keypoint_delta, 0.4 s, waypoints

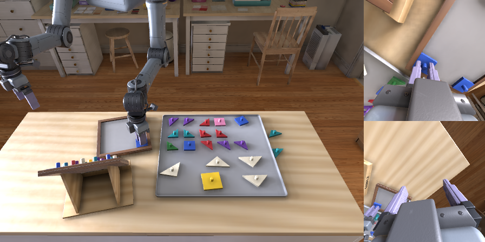R -622 579 734, 0 100 0, -81 0 59, 94. L -182 749 673, 0 100 0, -57 0 82, 20. Camera 788, -1 69 72, 100 1 0

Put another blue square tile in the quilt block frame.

R500500500 L500495500497499505504499495
